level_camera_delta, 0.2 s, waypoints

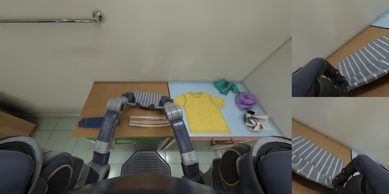R 106 592 347, -12 98 17, 15 -15 98, 0, tips 15 36 125, 24 45 124, 7 48 125, -10 43 56, -22 42 51. L -93 596 376, 12 98 14, -12 15 -98, 0, tips 15 -38 125, 24 -50 126, 6 -50 127, -10 -43 56, -22 -42 51. Base. Head 0 54. Camera 1448, 0 81 58, 100 0 0

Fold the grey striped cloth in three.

R500510495499500500501t501513496i498498499m499495498r500500500l500500500 L500510490500500500500t501486495i498505498m499508496r500500500l501501500 B500499500 E499500
